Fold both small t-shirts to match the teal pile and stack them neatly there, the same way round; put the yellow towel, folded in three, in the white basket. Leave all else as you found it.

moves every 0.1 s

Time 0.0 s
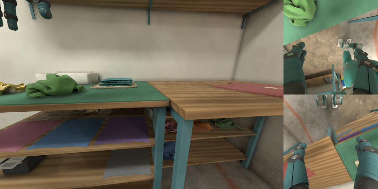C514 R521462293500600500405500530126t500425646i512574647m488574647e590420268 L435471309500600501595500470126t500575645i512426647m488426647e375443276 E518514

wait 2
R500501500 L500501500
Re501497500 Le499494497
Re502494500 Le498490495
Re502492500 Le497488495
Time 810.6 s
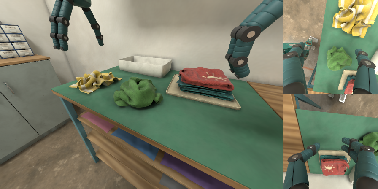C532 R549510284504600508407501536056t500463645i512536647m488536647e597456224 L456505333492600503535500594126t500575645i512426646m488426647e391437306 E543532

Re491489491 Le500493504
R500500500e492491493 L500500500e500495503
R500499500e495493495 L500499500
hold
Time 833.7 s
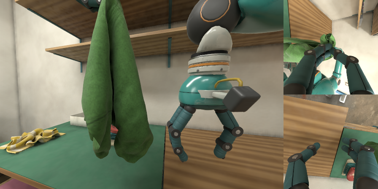C503 R530530295501600509400501507056t500463645i512536647m488536647e592471247 L479442311589544510545413482000t500505646i512495648m488494647e372450269 E526503

B504476513
B505471516
B505468518
B505466519
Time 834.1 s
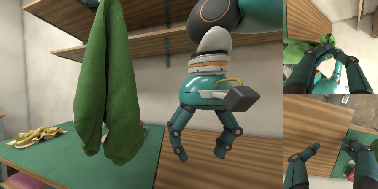C503 R530530295501600509400500507056t500463645i512536647m488536647e590471247 L480442311589544510546413482000t500505646i512495648m488494647e370450270 E526503

B505465519
B505466519
B504469518
B504472516
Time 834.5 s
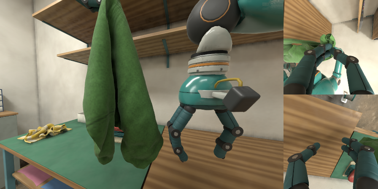C503 R530530295501600509400500507056t500463645i512536647m488536647e590471248 L480442311589545510546413481000t500505646i512495648m488494647e370450270 E526503

B503477513
B502483510
B501490506
hold
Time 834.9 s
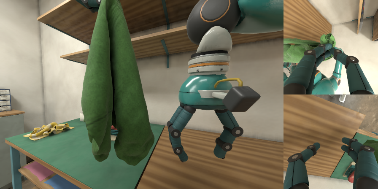C503 R530530295501600509400500507056t500463645i512536647m488536647e591471248 L480442311589545510546413481000t500505646i512495648m488494647e371450269 E526503

B502495501
B503489503
B505481506
B506474507
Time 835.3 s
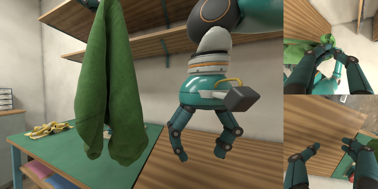C503 R530530295501600509400501507056t500463645i512536647m488536647e590471248 L479442311589544510545413481000t500505646i512495648m488494647e371450269 E526503

B507469508
B508467509
B508468510
B508470509
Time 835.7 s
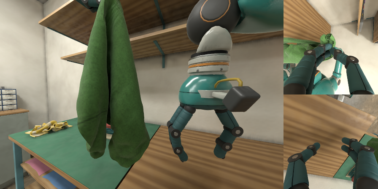C503 R530530295501600509400500507056t500463645i512536647m488536647e590471248 L480442311589544510546413481000t500505646i512495648m488494647e370450269 E526503

B507474507
B505480506
B503487504
hold
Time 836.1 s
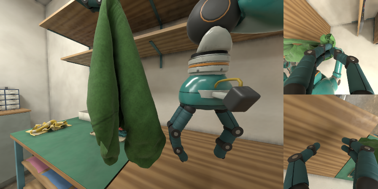C503 R530530295501600509400500507056t500463645i512536647m488536647e591471248 L480442311589545510546413481000t500505646i512495648m488494647e371450269 E526503

hold
hold
B500499500
hold
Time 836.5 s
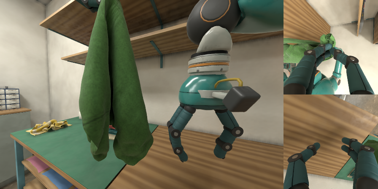C503 R530530295501600509400500507056t500463645i512536647m488536647e591471248 L479442311589544510546413481000t500505646i512495648m488494647e372450269 E526503

hold
hold
hold
R504499498500501500500 L501503503
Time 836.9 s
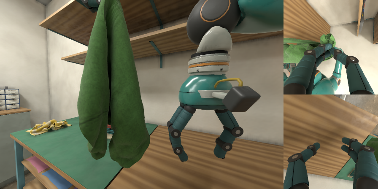C503 R530530295501600509400500507056t500463645i512536647m488536647e591471248 L480442311589544510546413481000t500505646i512495648m488494647e372450269 E526503

R510498494500502500500 L504507505500501501500
R516497491500503500500 L505512509500501502500
R520496488500504500500 L506515512500501503500
R525495485500505500500 L507519514499502504500
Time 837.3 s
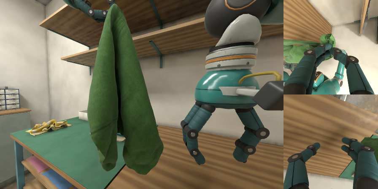C503 R537528290501600509401500512056t500463645i512536647m488536647e597471243 L482448316588547509548415481000t500505646i512495648m488494647e373451272 E526503

R528494484500506499500 L508521515499502504500
R529494483499506499500 L509523515500502504500
R529494483499506500500 L508523513500502504500
R529495483499506500500 L507524511500501504500
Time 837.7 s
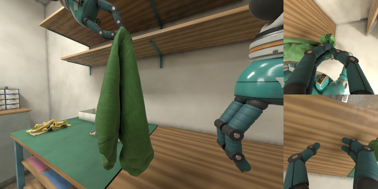C503 R550526283503600508402501521056t500463645i512536647m488536647e606469234 L485458322585553505552417480000t500505646i512495648m488494647e377454279 E526503

R528496483500506499500 L506523508500501504500
R527496483500506499500 L506524505500502505500
R526497483499506499500e515493475 L506523503500502505500
R526497483499505499500 L510523500500502505500
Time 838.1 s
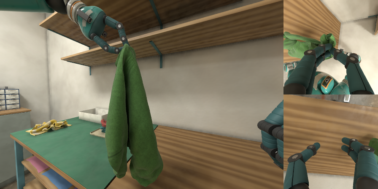C503 R562524276505600508405502530056t500463645i512536647m488536647e614467223 L488468324581558503557421478000t500505646i512495648m488494647e379456284 E526503

R526497483499504498500 L514524497500502505500
R526497482499504498500 L519525494501502505500
R526497482499504498500 L522524493501501505500
R525497483499504498500 L525523491501501506500
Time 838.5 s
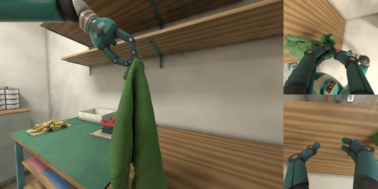C503 R573523268508599506407505535056t500463645i512536647m488536647e619465211 L496479321577564502563426476000t500505646i512496648m488494647e384459290 E526503

R524498483499504499500 L527524489500502506500
R524498484499504499500 L528524488500502505500e522504519
R523499484499504498500 L528525488501501505500e523503518
R521499485499505498500 L527524488501501505500e525504518
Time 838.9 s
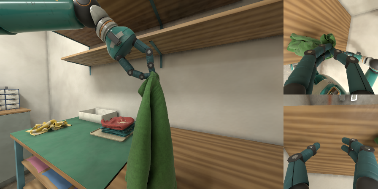C503 R583522261510599505409508541056t500463645i512536647m488536647e622464200 L508489316571570501568431474000t500505646i512496648m488494647e393461298 E526503

R520499486500504498500 L525524488500502505500e525505517
R519499488499503498500 L524523489501502505500
R518500489499501497500 L523524490501501504500
R517500489498501497500 L522523490500501504500
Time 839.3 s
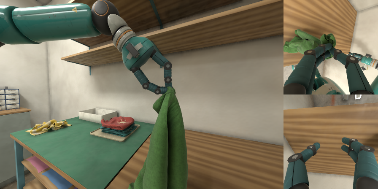C503 R591522256514599503411511544056t500463645i512536647m488536647e624462192 L518499311566575500572436472000t500505646i512496648m488494647e404464305 E526503

R516500489498500497500 L522523489500502504500
R515500490498500497500 L522523489501502503500
R514500491499500497500 L523524489501501503500
R514500491499500497500 L523523489501501504500
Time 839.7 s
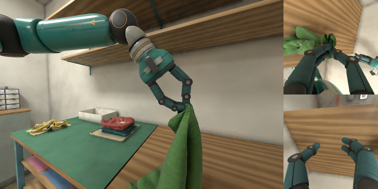C503 R597522251518598501412516544056t500463645i512536647m488536647e624462187 L528510306562578499574440469000t500505646i512496648m488494647e415467310 E526503

R514500491498500497500 L522522489501501504500
R513500491498500497500 L522522489501501503500
R513500492499501497500 L523522489500502503500
R513500493499501497500 L523523490500502504500e531506504
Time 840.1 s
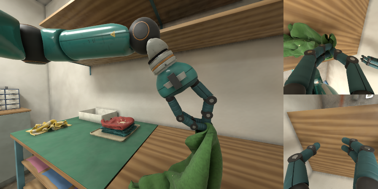C503 R603522248522597499413520544056t500463645i512536647m488536647e624461182 L538519302558582497577445467000t500505646i512496648m488495647e428471313 E526503

R512500493498500497500 L523523490501501504500
R512500493498500497500 L523523489501501503500
R512501493498500497500 L523523489501501503500
R512500494499500496500 L522523489501502503500
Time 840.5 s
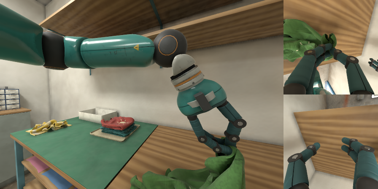C503 R609522245527596496414526544056t500463645i512536647m488536647e624461179 L548530297553585498579449465000t500505646i512496648m488495647e441475314 E526503

R512501494499500496500 L522522489501502503500
R512502494498500497500 L522523490501502503500
R512503494498500497500 L522524490501502502500
R511503495499500497500 L522524489501502502500
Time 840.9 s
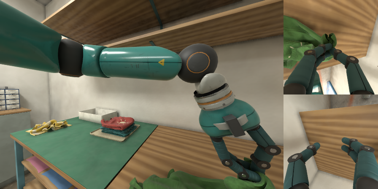C503 R614523242531595494415531543056t500463645i512536647m488536647e624461177 L557540292550587497579453462000t500505646i512496648m488495647e454480313 E526503

R510503495499500497500 L522523489501502503500
R510503495499500497500 L522522489501502503500
R510503495498501497500 L522523489501502502500
R509503496498501497500 L523524490501502502500
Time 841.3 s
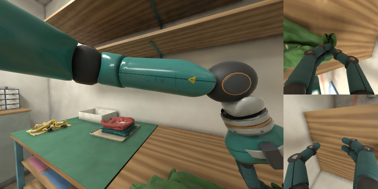C503 R618524240535593491417535543056t500463645i512536647m488536647e624461176 L567550288546589496580457459000t500505646i512496648m488495647e466486309 E526503

R507502497499500497500 L523523490501502502500
R507501497499500497500 L523522489
R506500497499500498500 L522522489500501500500
R504500498499500499500 L520519490
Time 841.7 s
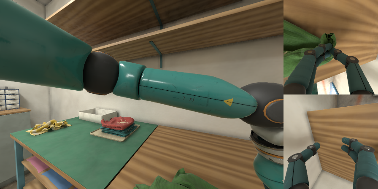C503 R621525239538592490418539542056t500463645i512536647m488536647e624461175 L576560283544589496580458457000t500505646i512496648m488495647e477492303 E526503

R503500498499500499500 L517517492
R502500499 L513513494
R502500499500500499500 L509509496
R501500500500500499500 L505504498
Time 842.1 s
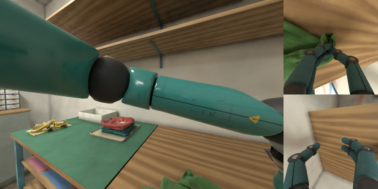C503 R622524238540591489419540542056t500463645i512536647m488536647e624461175 L581565281545589496580458457000t500505646i512496648m488495647e483496298 E526503

R500500500
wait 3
E499501
E488514
E467542
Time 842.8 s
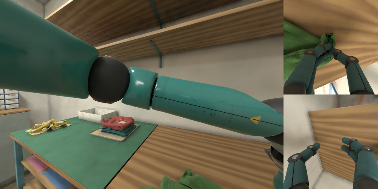C504 R622524239540591490418541541056t500463645i512536647m488536647e624461176 L581564281545589496580458458000t500505646i512496648m488495647e483496298 E525504

E441574
E422599
E417604
E429589
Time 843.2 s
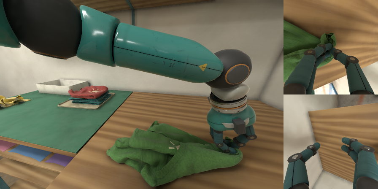C524 R613515272541591501410541517056t500463645i512536647m488536647e633452212 L562555301544589509589458482000t500505646i512496648m488495647e463487290 E509524

E454558
hold
hold
hold
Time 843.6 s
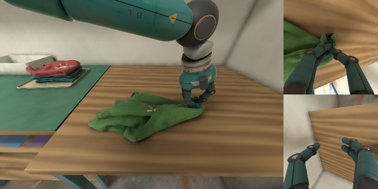C536 R605511291541591508409541502056t500463645i512536647m488536647e634448234 L550551311542589516591458496000t500505646i512496648m488495647e454482284 E500535

hold
hold
hold
L503503500499500502500
L506506500499500505500
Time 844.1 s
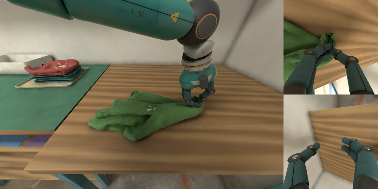C536 R604510291541591508409541502056t500463645i512536647m488536647e634447235 L550552312540590515592460497000t500505646i512496648m488495647e455482284 E500536

L507507500499500506500
L507506500499500505500
L506506500499499505500
L505506500499499505500
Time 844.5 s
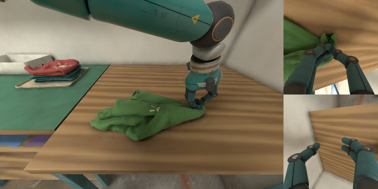C536 R604510291541591508409541502056t500463645i512536647m488536647e634447235 L553554311533594514595467498000t500505646i512496648m488495647e463482282 E500536

L504504500499500503500
hold
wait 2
Li500523487
Lt500481488i500515491m500515491
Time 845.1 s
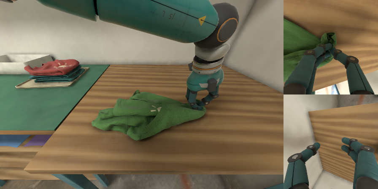C536 R604510291541591508409541502056t500463645i512536647m488536647e634447235 L553555311531594513595469498000t500505646i512496648m488495647e466482281 E500536

L500499500t500504497i500493498m500494498
Lt500525499i500478499m500481499
Lt500526501i500478500m500473500
Lt500526501i500475500m500475500
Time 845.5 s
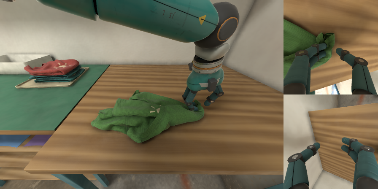C536 R604510291541591508409541502056t500463645i512536647m488536647e634447235 L553555311531594513595469498032t500526646i512478647m488476647e465482281 E500536

Lt500512500i500485500m500486500
Li500492500
hold
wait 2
L500499500
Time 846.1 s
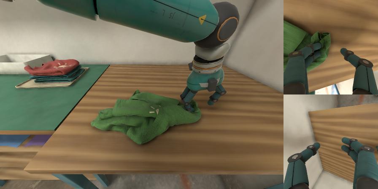C536 R604510291541591508409541502056t500463645i512536647m488536647e634447235 L553555311531594513595469498050t500534645i512468646m488467646e465482281 E500536

hold
hold
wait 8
L500494500
L500487500
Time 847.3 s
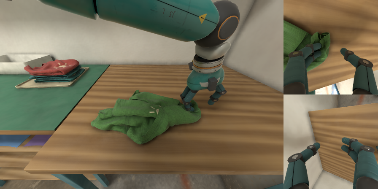C536 R604511291541591508409540502056t500463645i512536647m488536647e634447235 L553554311531594513595469498050t500534645i512467646m488467646e465481282 E500536

L500479500
L500474501
L500470501
L499469501
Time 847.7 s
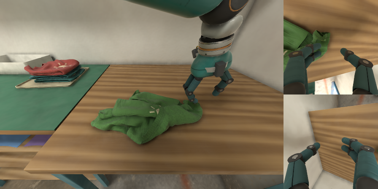C536 R604510291541591508409541502056t500463645i512536647m488536647e634447235 L553543312531594513595469498050t500534645i512467646m488467646e464475283 E500536

L496471502500500501500
L492474503500500502500
L485476504500500503500
L478478505500500503500
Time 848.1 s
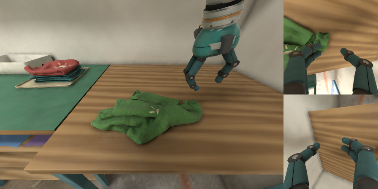C536 R604511291541591508409540502056t500463645i512536647m488536647e634447235 L549532313529595514596471498050t500534645i512467646m488467646e461468285 E500536

L471479505500500502500
L466480506500500502500
L462482506500500502500
L459483506499500503500
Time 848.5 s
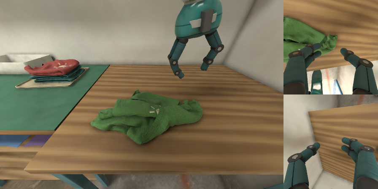C536 R604511291540591508409540502056t500463645i512536647m488536647e634447235 L535523315526596514597474498050t500534645i512467646m488467646e448462287 E500536

L457485506499500503500
L458487507500500502500e465487499
Re499496500 L459490506500500502500
L460491505500500503500
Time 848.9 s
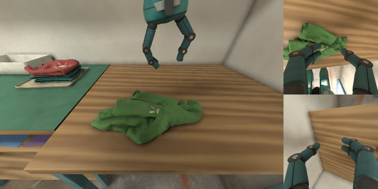C536 R604511291540591508409540502056t500463645i512536647m488536647e634447235 L517517318523596514597477498050t500534645i512467646m488467646e433457286 E500536

L462493504499500503500
L465496503
L466496504499499502500
L465495503499499502500
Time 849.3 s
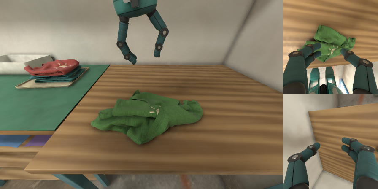C536 R604511291540591508409540502056t500463645i512536647m488536647e633447235 L501515320520597513598480499050t500534645i512467646m488467646e420455284 E500536

L465496503499500502500
L464496503499500502500
L464496503499500502500
L464497503499500502500
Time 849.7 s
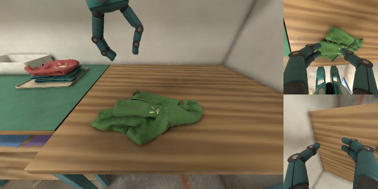C536 R604511291540591508409540502056t500463645i512536647m488536647e633447235 L486513321517598512599483499050t500534645i512467646m488467646e409454279 E500536

L464497503499500502500
L464497503499500502500
L464497503499500502500
L463498503499500502500
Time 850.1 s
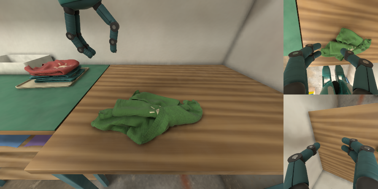C536 R604511291540591508409540502056t500463645i512536647m488536647e633447235 L470512322514598511599486499050t500534645i512467646m488467646e399453274 E500536

L463498502499500502500
L463498502499500502500
L462499502499500502500
L462499502499500502500
